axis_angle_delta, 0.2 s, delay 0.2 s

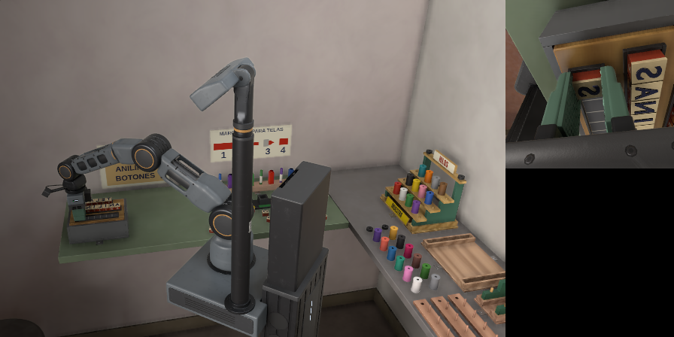R 639 68 99, -1 0 -100, 66 -75 -1, 23. Base. Camera -564 1139 1095, 39 -79 -47, -89 -45 3

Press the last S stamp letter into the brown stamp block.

position: 0.0 0.0 -0.3; gripper: 3.8
base: 0.0 0.0 0.0
